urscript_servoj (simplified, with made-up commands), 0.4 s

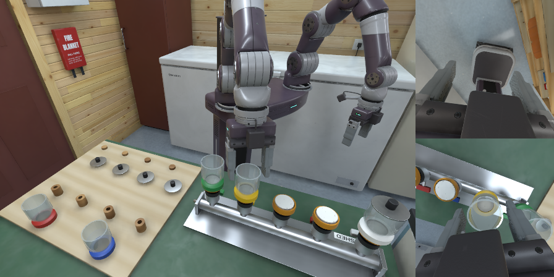R joints 32 8 24 96 2 41 -8, 415 -402 199, 16 -8 -98, -42 -91 0, 70. L joints -9 15 26 109 0 29 10, 392 133 95, 0 0 -100, 0 -100 0, 94. Torso joints 665. Base. Camera 695 -672 537, -72 42 -54, 51 86 -2
right: servoj([0.5507, 0.1449, 0.4245, 1.6670, 0.0293, 0.7214, -0.1429])
right: rq_move(66)
left: servoj([-0.1647, 0.2649, 0.4554, 1.9088, -0.0021, 0.5135, 0.1665])
left: rq_move(0)
set_torso([0.665])
set_base([0.000, 0.000, 0.0000])

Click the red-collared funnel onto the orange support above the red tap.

right: servoj([0.7034, 0.0903, 0.3746, 1.6543, 0.0452, 0.8005, -0.1824])
right: rq_move(47)
set_base([0.000, 0.000, 0.0002])
